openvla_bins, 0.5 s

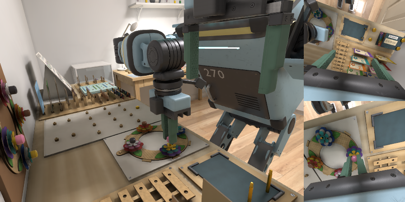R 47 93 477, 7 94 33, 49 26 -84, 16. L 101 -36 260, 7 94 33, 55 24 -80, 110. Base. Camera 298, -7 -94 -33

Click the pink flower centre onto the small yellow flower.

128 132 130 128 128 128 0 128 128 128 128 128 128 255 128 128 128
